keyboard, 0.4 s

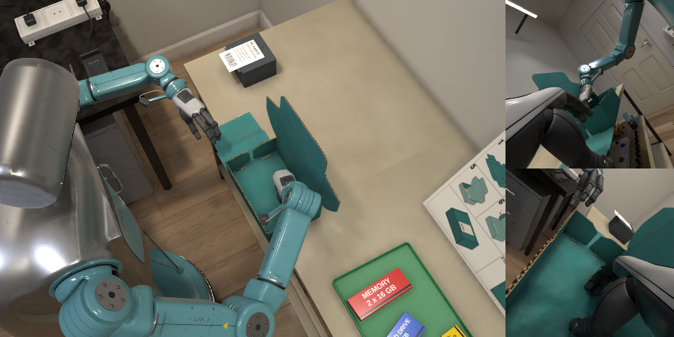R 12 1192 533, 0 100 1, -22 -1 98, 49, tips 15 14 124, 21 77 125, 4 78 125. L -195 1154 702, 35 78 -52, -61 61 50, 73, tips 15 -3 124, 21 -91 126, 4 -91 125. Base. Camera 1209, -5 89 46, 100 6 0

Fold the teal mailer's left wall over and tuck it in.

R> x2 thumb 0 1 1 L> d11 f43 w9 i4 l5
